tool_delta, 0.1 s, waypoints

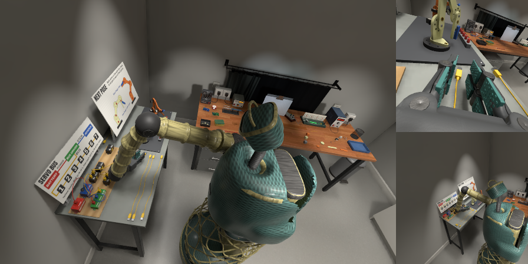R -243 1102 825, 42 25 87, 90 0 -43, 27. Base. Camera 1140, 10 70 71, 99 -15 0

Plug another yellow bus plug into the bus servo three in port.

R503500511500499499500 B500500500
